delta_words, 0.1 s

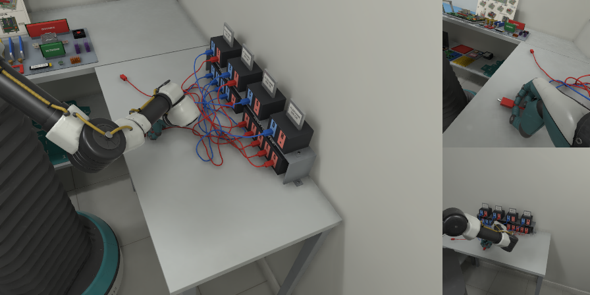R -198 830 782, -38 91 -14, -41 -3 91, 0, tips 18 37 106, 20 52 107, 7 44 69, -10 40 61, -21 40 55. Base. Camera 825, 4 75 66, 100 -6 0

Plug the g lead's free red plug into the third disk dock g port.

R down 1 tipaway 0 open 1t501509496i501491495m500500498r500500498l500499499 B500500500
